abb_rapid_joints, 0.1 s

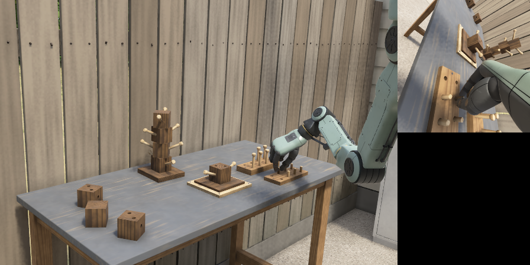R joints 28 17 94 40 -91 -99, 625 -141 42, 40 -15 -91, 34 94 0, 0, tips 19 44 149, 22 67 150, 8 53 84, -13 49 75. Torso joints 691. Camera -493 1048 569, 79 -56 -24, -57 -82 4
MoveAbsJ [28.0,16.5,93.6,39.9,-90.8,-99.0], vmax, fine, tool0;
g_MoveTo 0.0;
Set_thumb [19.2,44.1,148.6];
Set_index [21.7,67.3,150.2];
Set_middle [7.8,53.0,83.5];
Set_ring [-13.5,48.6,74.7];
Set_torso [691.3];

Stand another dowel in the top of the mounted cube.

MoveAbsJ [27.8,17.1,95.4,40.1,-92.7,-97.3], vmax, fine, tool0;
Set_thumb [21.2,54.0,145.6];
Set_index [23.7,57.8,147.1];
Set_middle [7.8,53.0,79.6];
Set_ring [-13.5,49.1,71.8];
